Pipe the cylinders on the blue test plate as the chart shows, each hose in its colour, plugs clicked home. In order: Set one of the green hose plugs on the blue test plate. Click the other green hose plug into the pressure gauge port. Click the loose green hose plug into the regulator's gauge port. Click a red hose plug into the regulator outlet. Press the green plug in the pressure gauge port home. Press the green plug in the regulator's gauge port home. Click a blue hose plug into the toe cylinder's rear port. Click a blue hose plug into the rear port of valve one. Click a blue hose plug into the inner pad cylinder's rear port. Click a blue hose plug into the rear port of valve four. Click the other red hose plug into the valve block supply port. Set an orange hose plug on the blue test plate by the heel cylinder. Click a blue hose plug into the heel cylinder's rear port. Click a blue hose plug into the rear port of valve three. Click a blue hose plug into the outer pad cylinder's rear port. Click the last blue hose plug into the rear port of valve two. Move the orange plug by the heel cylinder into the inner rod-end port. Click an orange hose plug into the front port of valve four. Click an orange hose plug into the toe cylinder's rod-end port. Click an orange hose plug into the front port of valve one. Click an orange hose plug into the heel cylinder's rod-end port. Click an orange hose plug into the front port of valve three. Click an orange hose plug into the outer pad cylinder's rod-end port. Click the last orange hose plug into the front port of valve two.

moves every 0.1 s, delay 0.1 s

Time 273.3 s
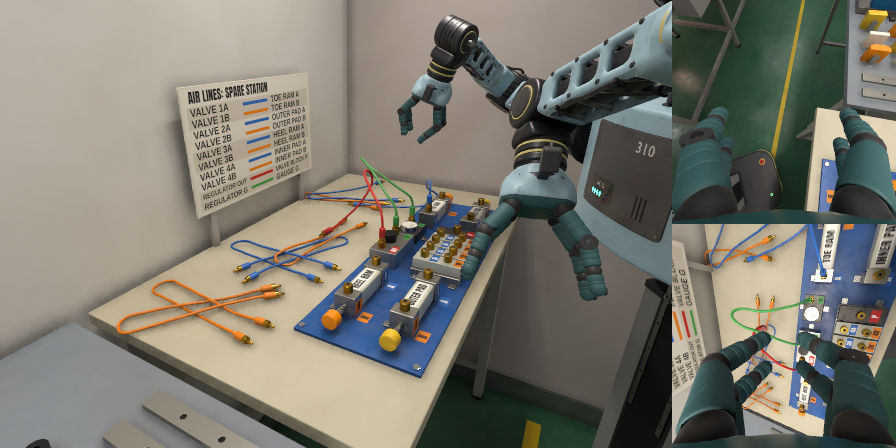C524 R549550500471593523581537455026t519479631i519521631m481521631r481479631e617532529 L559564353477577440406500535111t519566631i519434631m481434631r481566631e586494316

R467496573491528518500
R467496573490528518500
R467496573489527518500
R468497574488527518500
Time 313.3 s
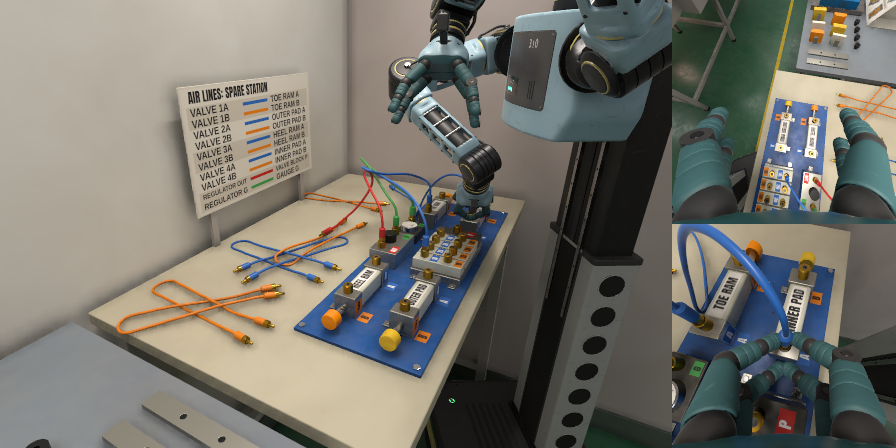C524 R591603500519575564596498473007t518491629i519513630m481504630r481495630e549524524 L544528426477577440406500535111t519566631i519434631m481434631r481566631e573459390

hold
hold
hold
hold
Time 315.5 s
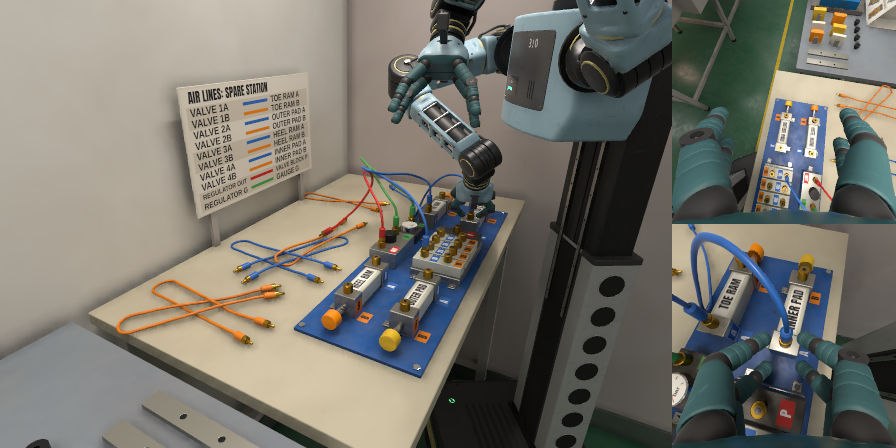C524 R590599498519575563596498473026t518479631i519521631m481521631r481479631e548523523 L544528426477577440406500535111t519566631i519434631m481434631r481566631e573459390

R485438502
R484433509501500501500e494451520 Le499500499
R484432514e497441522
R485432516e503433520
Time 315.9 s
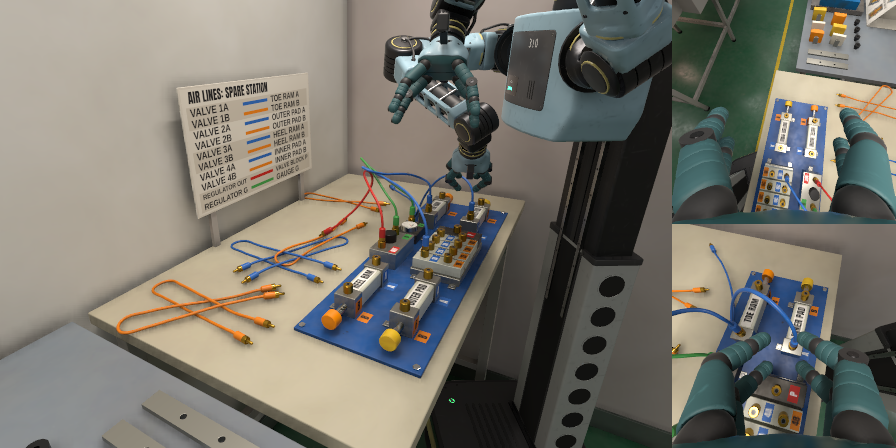C524 R584579498519576563596498473026t518479631i519521631m481521631r481479631e546511528 L544528426477577440406500535111t519566631i519434631m481434631r481566631e573459390

R486437516502500501500e507437521
R488443515e512440519
R491456512e512455515
R494469508501500500500
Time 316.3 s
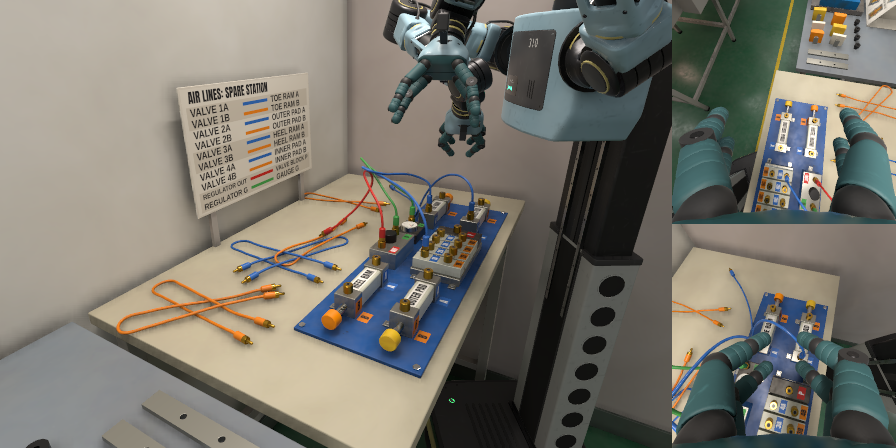C524 R580559503518576563596500473026t518479631i519521631m481521631r481479631e548490535 L544528426477577440406500535111t519566631i519434631m481434631r481566631e573459390

R497482505
hold
hold
hold
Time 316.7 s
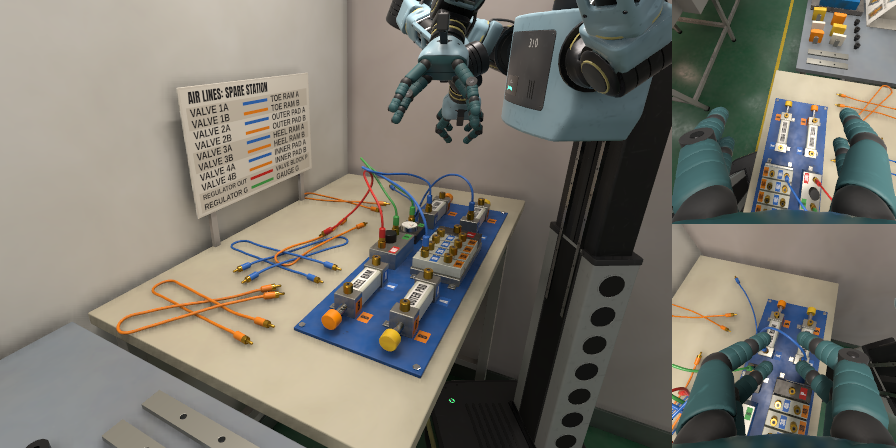C524 R578553505518575563596500474026t518479631i519521631m481521631r481479631e550483538 L544528426477577440406500535111t519566631i519434631m481434631r481566631e573459390

hold
hold
B494503500
B483509500
R504499499 B471517500
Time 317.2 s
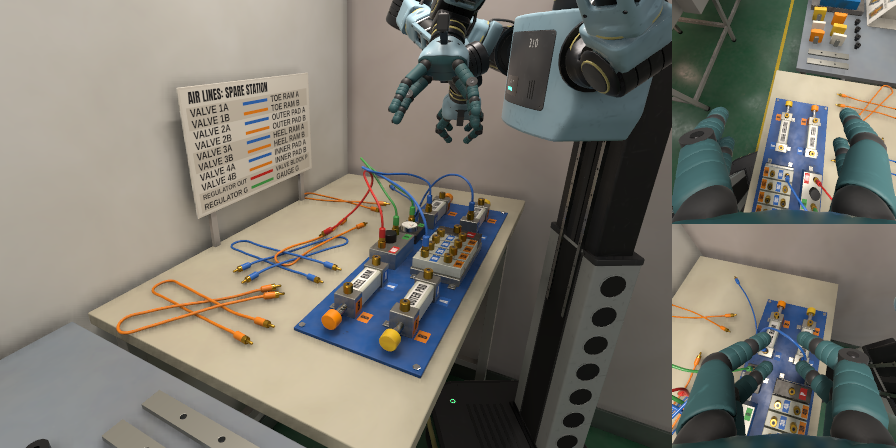C524 R579553505518575564596499473026t518479631i519521631m481521631r481479631e551483537 L545529426478577440406500535111t519566631i519434631m481434631r481566631e574459389

B461523500
B452527499
B448529499
B448529500
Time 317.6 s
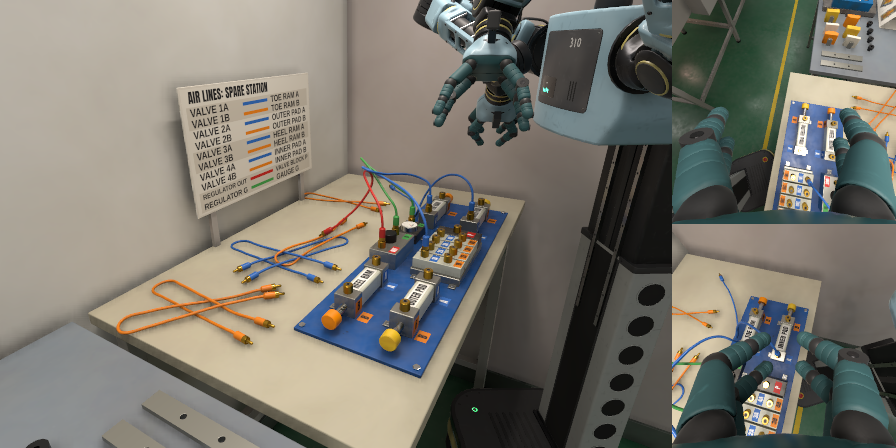C524 R598553494518575564596500473026t518479631i519521631m481521631r481479631e567482528 L564528415477577440406500535111t519566631i519434631m481434631r481566631e589459380

B451527500
B457524499
B467519499
B479512500
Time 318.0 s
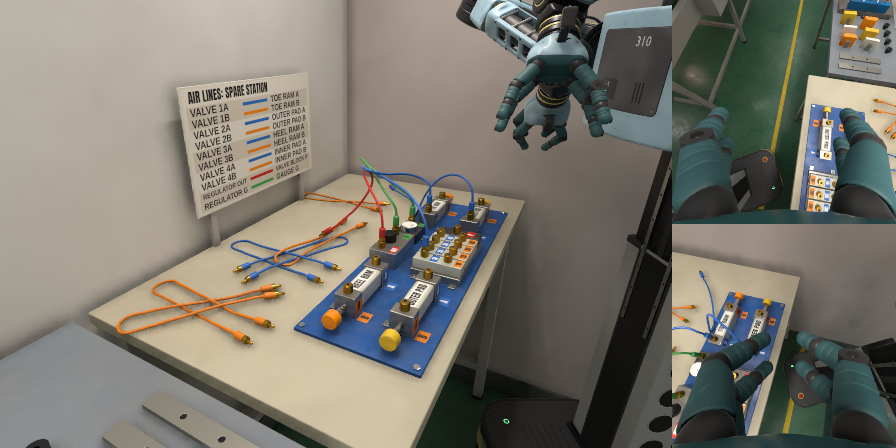C524 R618552482518575564596500473026t518479631i519521631m481521631r481479631e588483517 L584528404477577440406500535111t519566631i519434631m481434631r481566631e610459368

B491505500
hold
hold
hold
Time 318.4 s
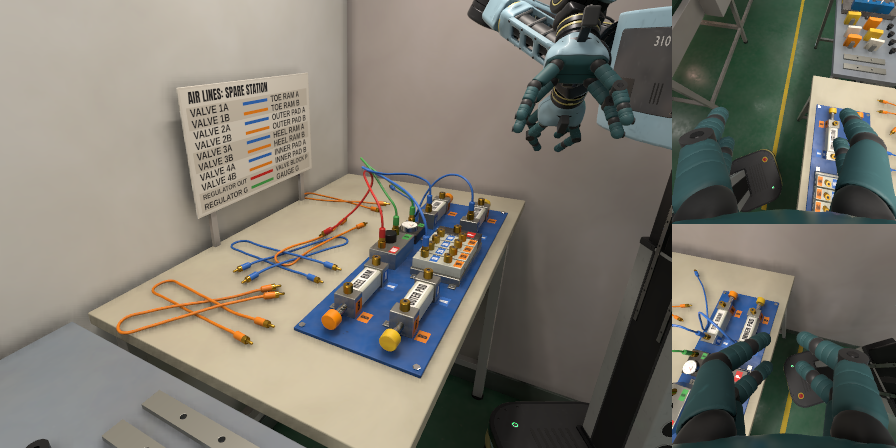C524 R621553481518575564596500473026t518479631i519521631m481521631r481479631e593483514 L587528402477577440407500536111t519566631i519434631m481434631r481566631e615459366

hold
hold
hold
hold
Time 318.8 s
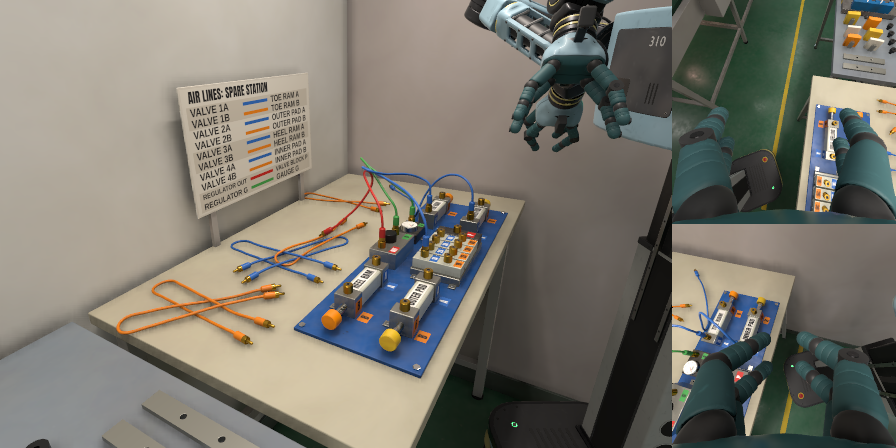C524 R621553480518575564596500473026t518479631i519521631m481521631r481479631e593482514 L587528402477577440407500536111t519566631i519434631m481434631r481566631e615459365

hold
R496500508500501501500
R492500515501503504500
R484499529501507508500e511481527
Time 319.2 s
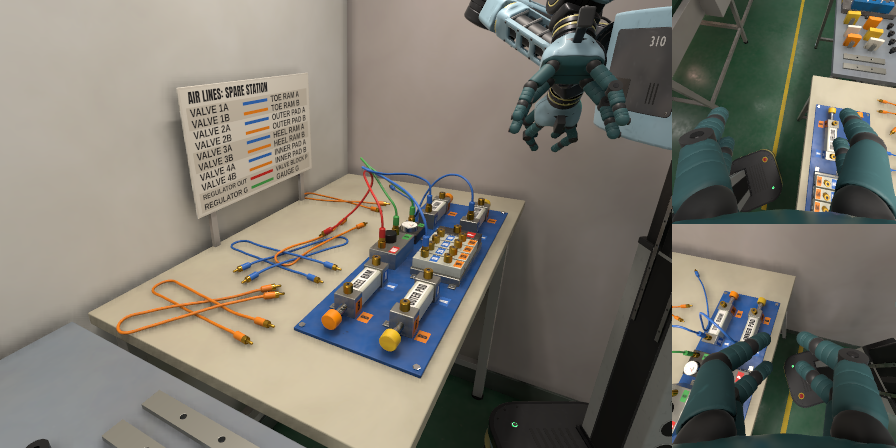C524 R620553482518575564596500473026t518479631i519521631m481521631r481479631e593482514 L587528402477577440407500535111t519566631i519434631m481434631r481566631e615459365

R475499543502511512500e517476540
R466499558503515516500e523477555 L502499501
R460499567503518519500e528484564
R457498572504521522500
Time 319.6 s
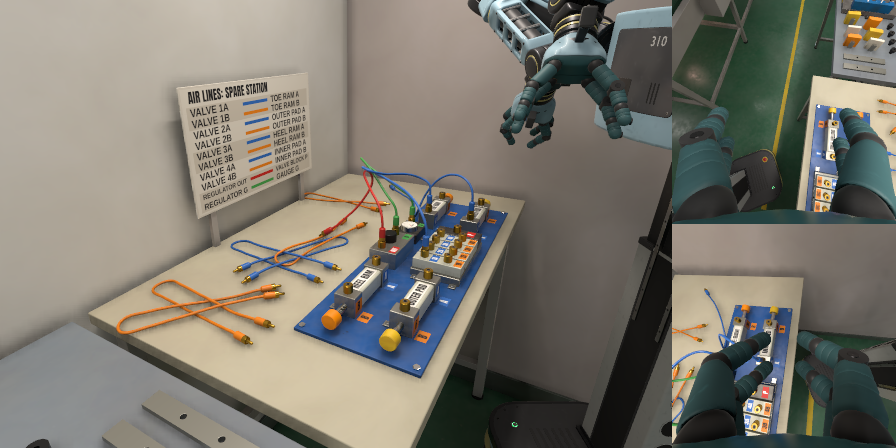C524 R611553496516576563591514460026t518479631i519521631m481521631r481479631e598476526 L587528402477577440407500536111t519566631i519434631m481434631r481566631e615459365

R457497573504523525500
R458496572504524526500e539505562
R459496571504525527500
R460496571504526527500
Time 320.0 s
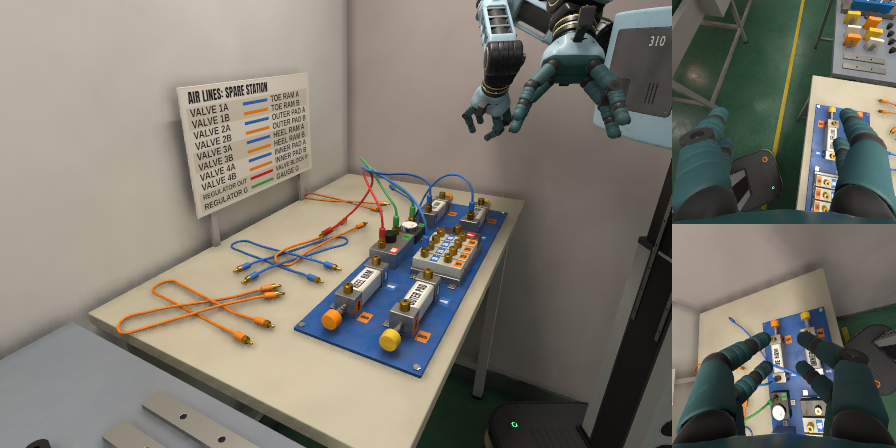C524 R597552520512578561570537439026t518479631i519521631m481521631r481479631e609475548 L587528402477577440407500536111t519566631i519434631m481434631r481566631e615459365

R461496570504527528500
R461495570503527528500e537525540
R462494569503527529500e535534537
R463495569502528529500e532538532
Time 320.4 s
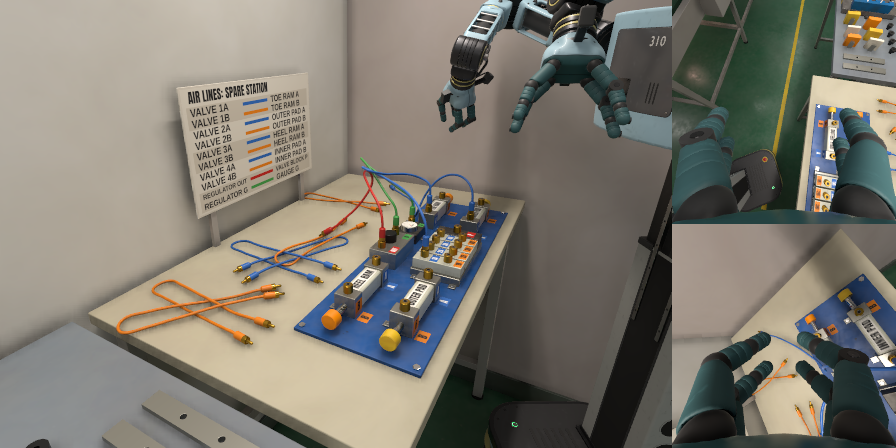C524 R583551542508580560535554424026t518479631i519521631m481521631r481479631e622480564 L587528402477577440407500536111t519566631i519434631m481434631r481566631e615459365

R464495570502529529500e527538525
R465495571502529528500e522531518
R466495570501529528500e517527513
R467495570501529528500
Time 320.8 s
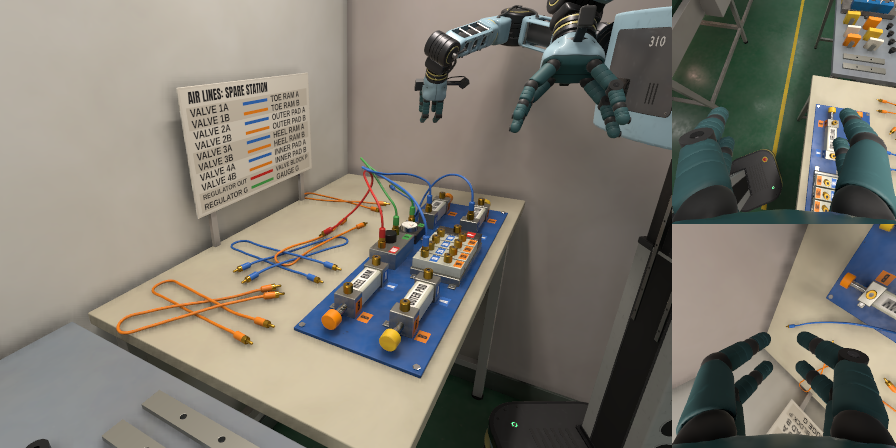C524 R570550565502581559490559420026t518479631i519521631m481521631r481479631e632492573 L587528402477577440407500536111t519566631i519434631m481434631r481566631e615459365

R468497570500529528500
R468504569500529527500
R470514565499528527500
R475532556498528527500
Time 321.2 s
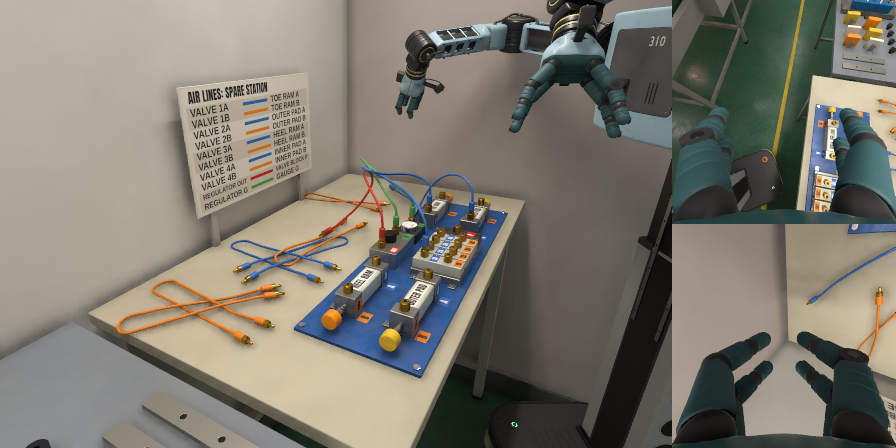C524 R559550588498582558448549430026t518479631i519521631m481521631r481479631e635497575 L587528402477577440407500536111t519566631i519434631m481434631r481566631e615459365

R481547545498527526500e492519499
R490562531498526525500
R496568518497524524500
R500559507497519519500e499531500 Le499500500
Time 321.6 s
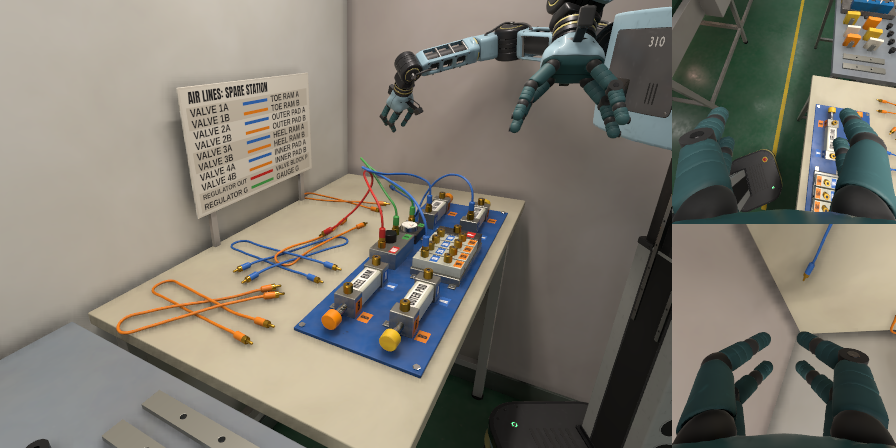C524 R553566603493582557418528450026t518479631i519521631m481521631r481479631e631502575 L587528402477577440407500536111t519566631i519434631m481434631r481566631e615459365

R501543502498513514500e504537500
R502531501498509509500e508547499
R503525502499507507500e510548497
R505524503499507506500e510545495
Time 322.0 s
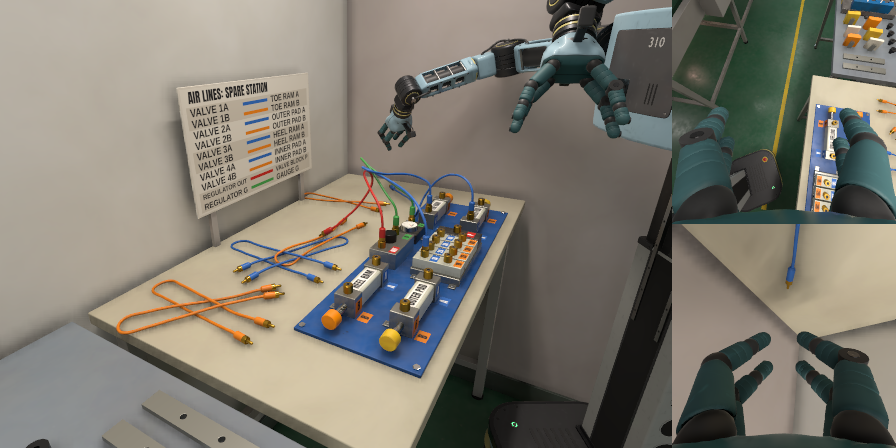C524 R552581604489582556408514463026t518479631i519521631m481521631r481479631e631513575 L587528402477577440407500536111t519566631i519434631m481434631r481566631e615460365

R505524504499507507500e509543493
R505525503499507507500e508540491
R504536502499508508500e506549483
R504547502499509508500e503553477
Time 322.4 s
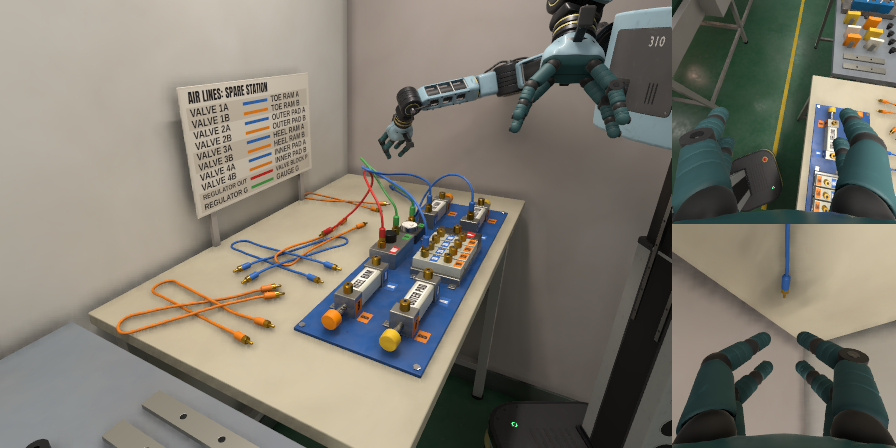C524 R553589605488582556405507470026t518479631i519521631m481521631r481479631e634528573 L587528402477577440407500535111t519566631i519434631m481434631r481566631e615459365

R505547502499508506500e501545477
R505537501
R503521500
R501509499
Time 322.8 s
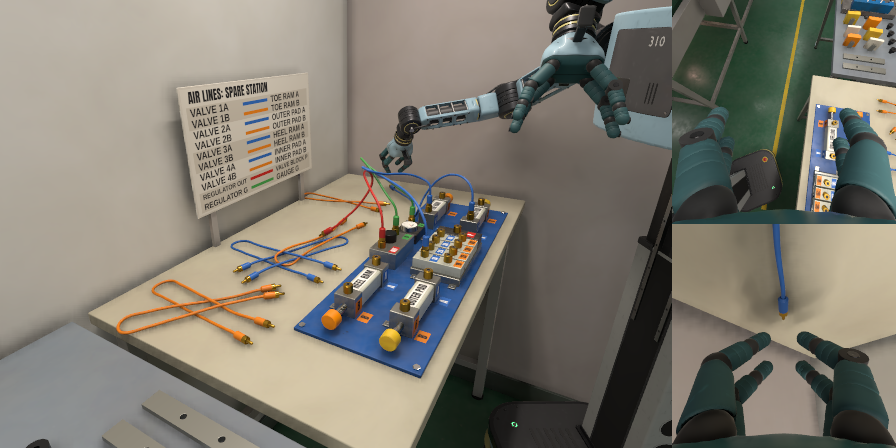C524 R554603606488582556403501478026t518479631i519521631m481521631r481479631e635542566 L587528402477577440407500536111t519566631i519434631m481434631r481566631e615459365

hold
hold
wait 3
R501498498
hold
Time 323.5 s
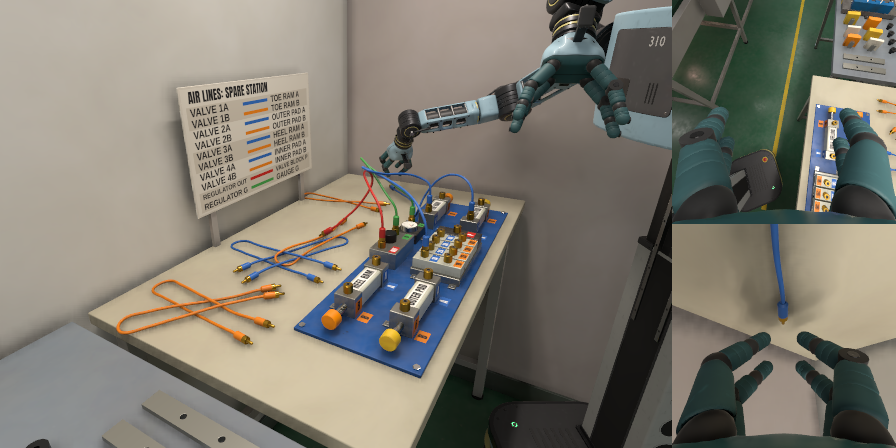C524 R553605606487582556403500478026t518479631i519521631m481521631r481479631e635543565 L587528402477577440407500535111t519566631i519434631m481434631r481566631e615459365

R501498498
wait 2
R501501500t500503499i500496499m500496499r500504499
R501505501t500510497i500484495m500484495r500516495
R500512503t500504499i500493498m500493498r500507498
R500518505t500511496i500483493m500483493r500517493
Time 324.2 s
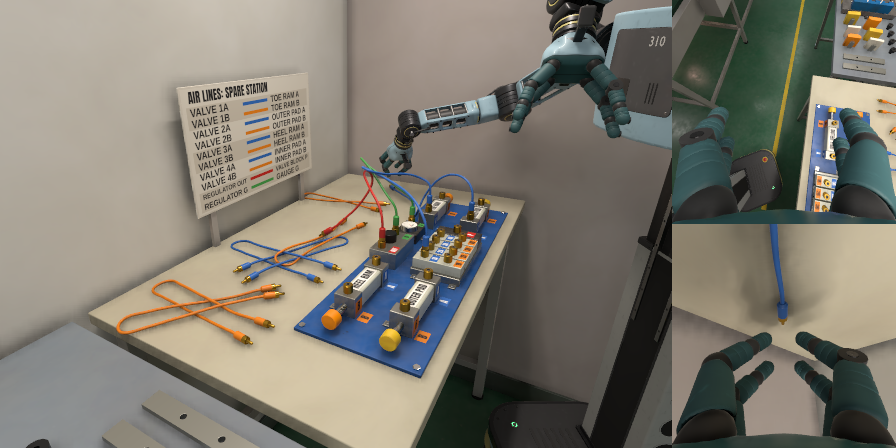C524 R553606606487582556403500478020t518482630i519517630m481517630r481483630e635543565 L587528402477577440407500535111t519566631i519434631m481434631r481566631e615459365

R499524506t500496502i500507503m500507503r500493503
R500525506i500508503m500508503r500492503
R500523503
R501518501
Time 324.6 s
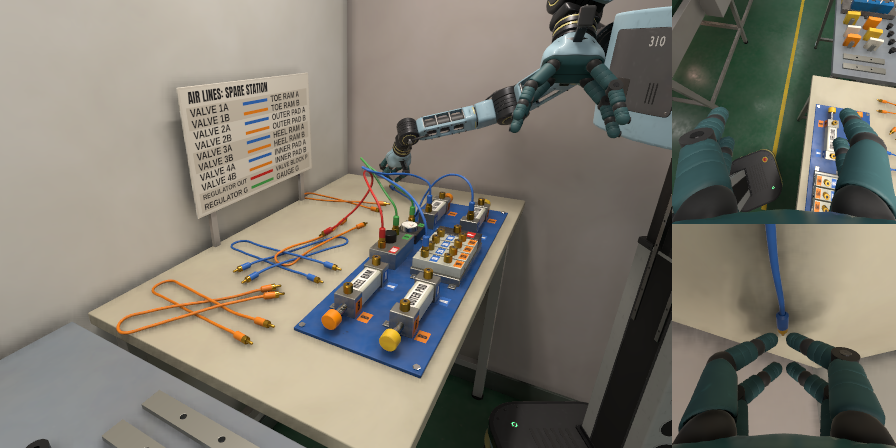C524 R553613608488582556402500478013t518484630i519513629m481513629r481487629e632546562 L587528402477577440407500536111t519566631i519434631m481434631r481566631e615459365

R501512499
R501507499
hold
hold
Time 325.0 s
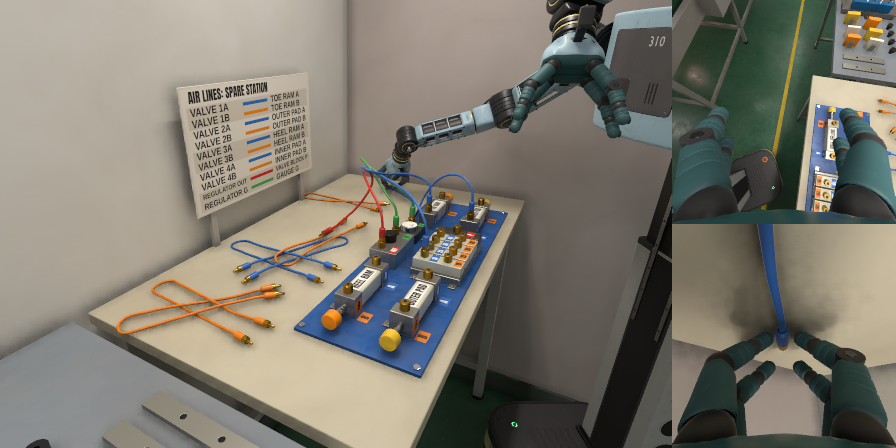C524 R553618609487582556403500478021t518481631i519518631m481518631r481482631e630547560 L587528402477577440407500536111t519566631i519434631m481434631r481566631e615459365

hold
Rt501500500
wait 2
R502502500t500505500i500496500m500495500r500505500
R503503500
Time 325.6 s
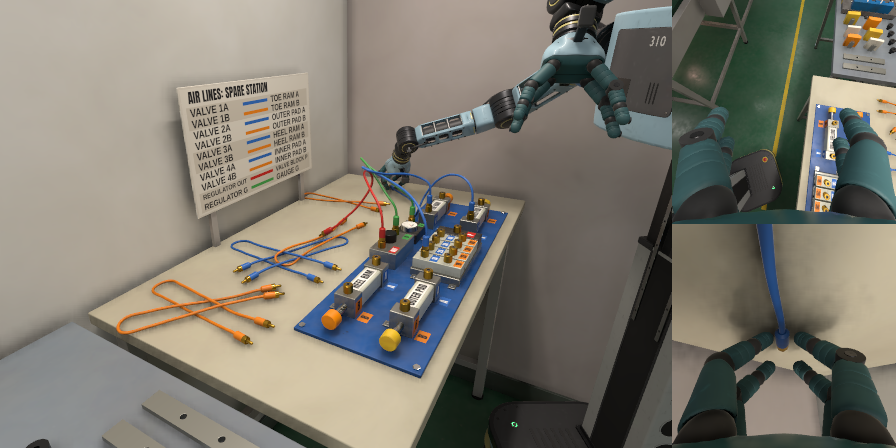C524 R553618609487582556403500478021t519482631i519518631m481518631r481482631e630547560 L587528402477577440407500535111t519566631i519434631m481434631r481566631e615459365

Rt500505500i500495500
Rt500505500i500495500m500495500r500505500
Rt500505500m500495500r500505500
Rt500506500i500495500
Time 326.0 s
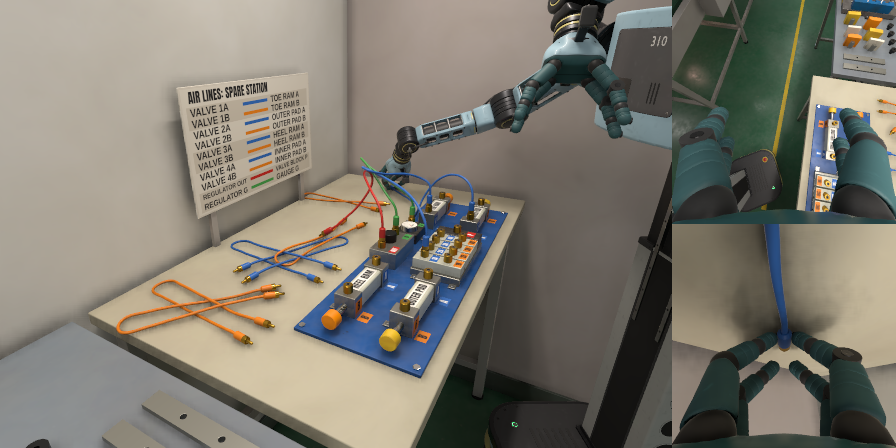C524 R553618608487582556403500478013t518486631i519515631m481513631r481488631e630547560 L587528402477577440407500535111t519566631i519434631m481434631r481566631e615459365

Rt501500500i500499500m500495500r500505500
Rm500495500r500505500
Ri500500499m500495500r500505500
Rt500508497i500489496m500492496r500508496
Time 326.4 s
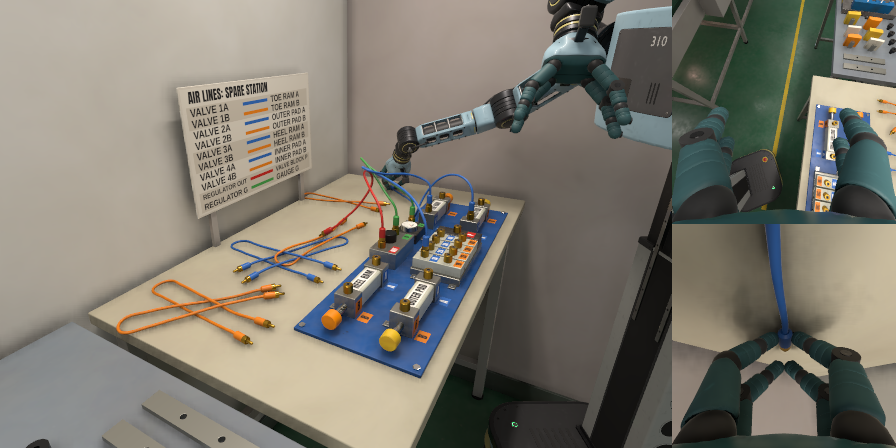C524 R553618608487582556403500478012t518487631i519515631m481507631r481493631e630547560 L587528402477577440407500535111t519566631i519434631m481434631r481566631e615459365

R502502500t500521490i500471485m500474483r500526483
R502498500t501531481i500457469m500462467r500538467
R502489500t501532478i500454463m500460462r500540462
R502475499
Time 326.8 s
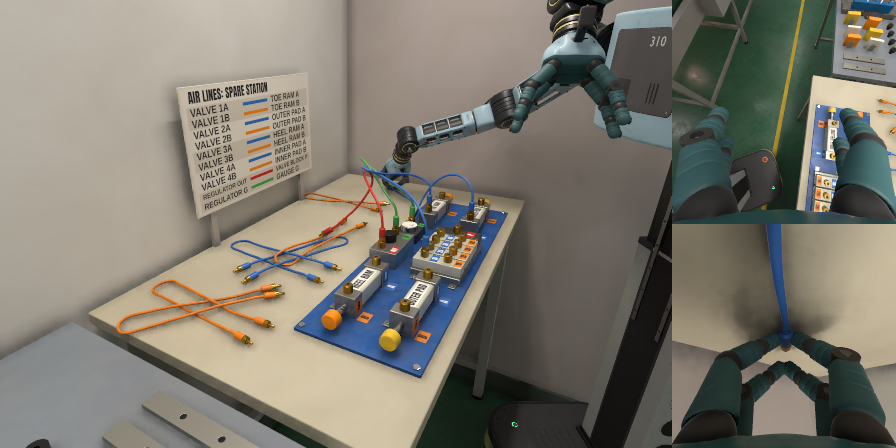C524 R553618609487582556403500478007t518491630i519514631m481505630r481495630e630547560 L587528402477577440407500535111t519566631i519434631m481434631r481566631e615459365

R502454497499500500500t500529482i500457467m500463467r500537467
R503435496498500500500t500523486i500462475m500468475r500532475
R503423496494500499500t499526484i500459470m500465471r500535470
R502419496491500498500t500529481i500456465m500462466r500538465
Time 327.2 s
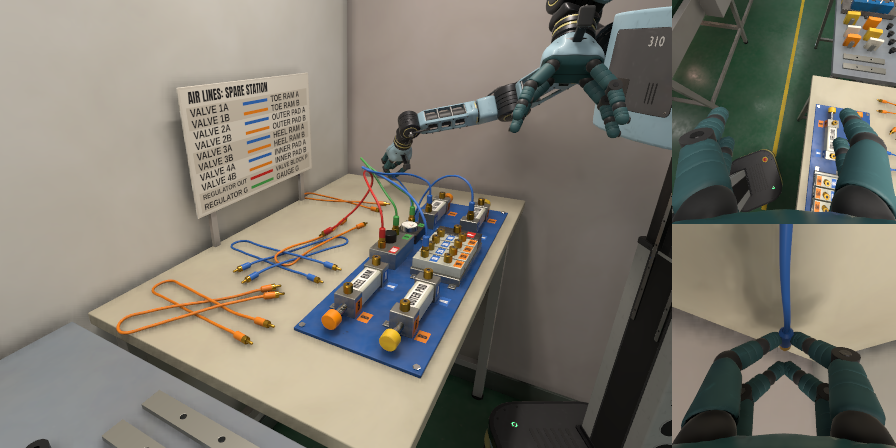C524 R553604608487583555403500478007t519491630i519514631m481505630r481495630e634543565 L587528402477577440406500535111t519566631i519434631m481434631r481566631e615459365

R502418496487500496500t500530480i500455463m500461463r500539463
R502418496485500496500
R503418496484500496500
R503419496485500496500
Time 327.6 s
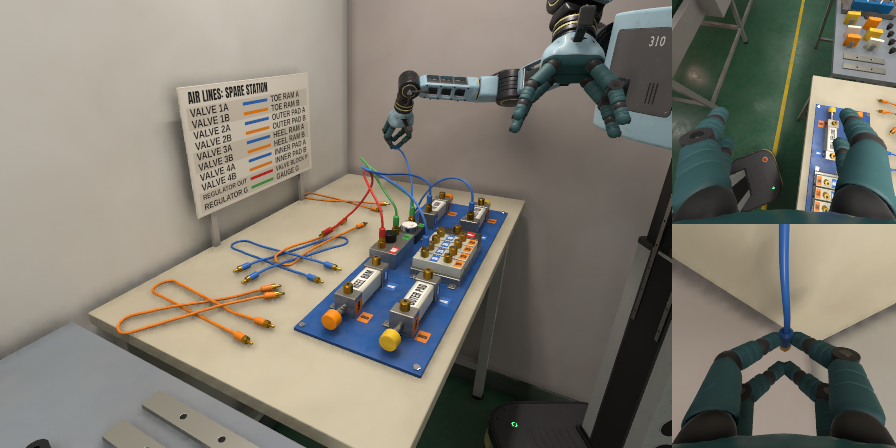C524 R554577607490590543403500478006t519491630i519514631m481505630r481496630e635534571 L587528402477577440406500535111t519566631i519434631m481434631r481566631e615459365

R503426496487500497500
R503436496489500497500
R503452496
R502466496495500499500
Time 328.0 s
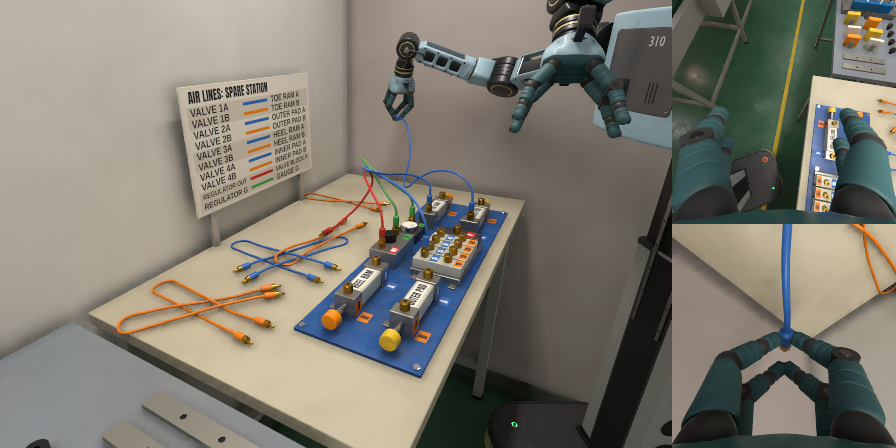C524 R554554606493595529403500477006t519491630i519514631m481505630r481496630e630526571 L587528402477576440407500535111t519566631i519434631m481434631r481566631e615459365

R502481497498500499500
Rt500528482i501457466m500463467r500537467
R502496499t500523487i501462474m500468475r500532475
Rt500518491i501469482m500475483r500525483
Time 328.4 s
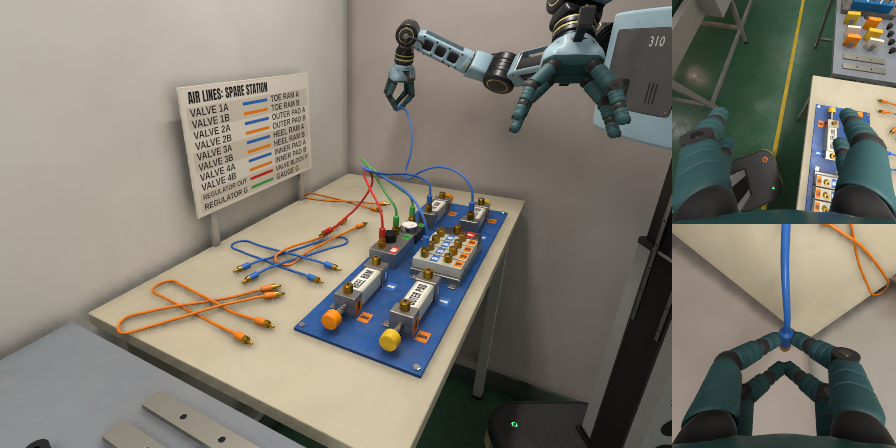C524 R554548605494596526403500477006t519491630i519514631m481505630r481496630e627523571 L587528402477577440407500535111t519566631i519434631m481434631r481566631e615459365

Rt500514494i501475487m500481488r500520488
Ri501474487
Ri501474487m500480488
Ri501475487
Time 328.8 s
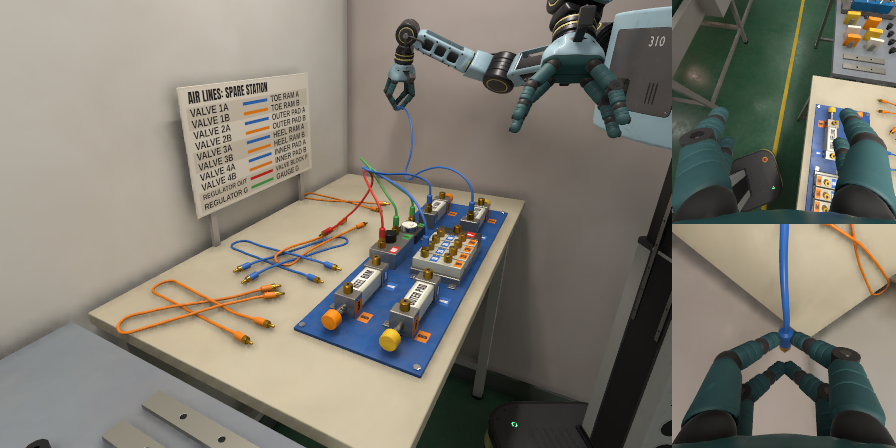C524 R555548605494596527403500477008t519490631i519514631m481506630r481495630e627523571 L587528402477577440407500535111t519566631i519434631m481434631r481566631e615459365

Ri501475487 B497502500
Ri501475487 B487509500
Ri501475487 B475517500
Ri502474487 B468521500
